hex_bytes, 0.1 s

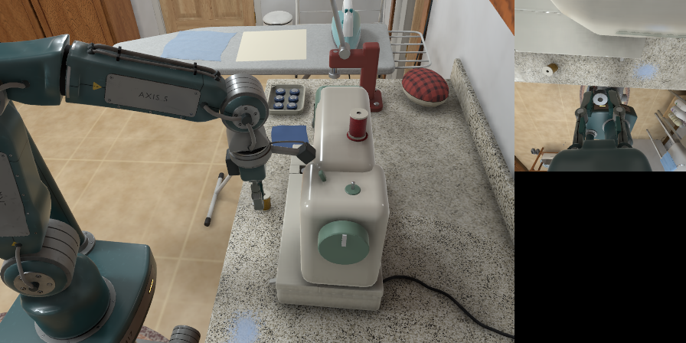R -41 544 546, 4 100 0, -3 0 -100, 20. Camera 736, -5 66 75, 100 8 0

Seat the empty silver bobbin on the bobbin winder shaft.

8388266E8800800800FFF
